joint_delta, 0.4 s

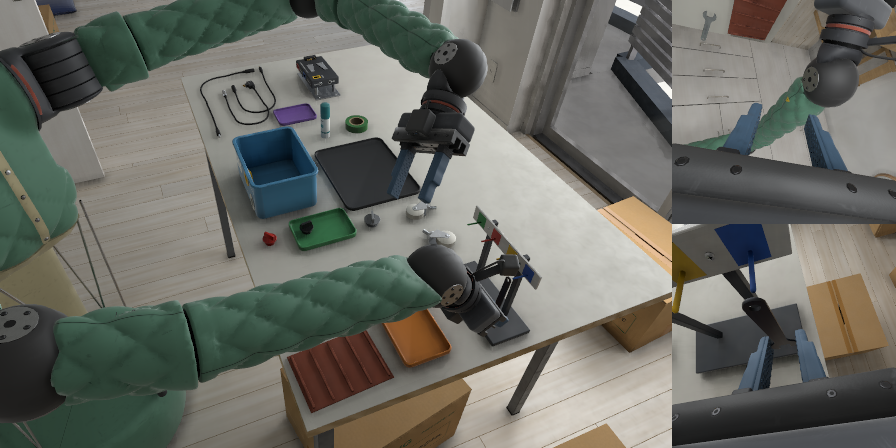R joints 92 -5 -101 56 -87 39 7, 976 367 73, 37 56 -74, 82 -57 -1, 27. L joints 109 64 -103 95 146 -62 88, 811 332 284, 11 -82 -57, 91 -15 39, 50. Torso joints 551. Camera 1038 -206 767, -40 60 -69, 83 56 0

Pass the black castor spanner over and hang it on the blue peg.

R498493503487503502492474 L500500500499500500500500
